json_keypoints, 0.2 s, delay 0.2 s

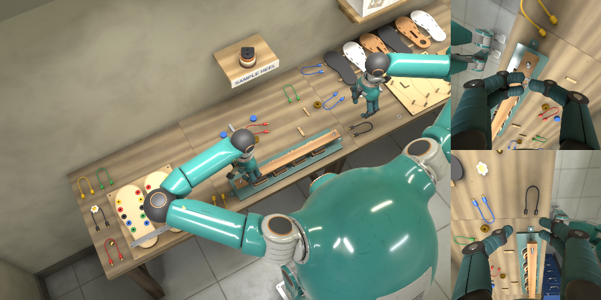R 378 -298 144, 0 0 -100, -100 -2 0, 43, tips 0 -30 146, 12 29 147, -12 29 147. L 362 177 113, 1 0 -100, 92 39 1, 5, tips 0 13 129, 12 -10 131, -12 -10 130. Base. Camera -198 455 1475, 44 -17 -88, -46 -88 -6
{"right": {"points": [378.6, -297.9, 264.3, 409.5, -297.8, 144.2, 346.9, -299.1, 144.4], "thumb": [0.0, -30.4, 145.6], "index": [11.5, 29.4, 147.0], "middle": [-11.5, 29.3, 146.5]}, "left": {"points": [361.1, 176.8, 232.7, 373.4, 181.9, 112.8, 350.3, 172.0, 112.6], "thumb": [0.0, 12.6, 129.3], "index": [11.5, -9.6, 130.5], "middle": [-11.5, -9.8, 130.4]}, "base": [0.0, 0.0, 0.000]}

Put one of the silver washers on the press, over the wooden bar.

{"right": {"points": [378.7, -297.9, 264.2, 409.6, -297.8, 144.1, 347.0, -299.1, 144.3], "thumb": [0.0, -29.6, 145.6], "index": [11.5, 30.0, 146.9], "middle": [-11.5, 29.4, 146.5]}, "left": {"points": [359.6, 175.6, 228.7, 369.1, 179.5, 108.7, 350.7, 171.8, 108.6], "thumb": [0.0, 8.6, 126.9], "index": [11.5, -5.7, 128.6], "middle": [-11.5, -6.8, 129.1]}, "base": [0.2, 0.0, 0.000]}
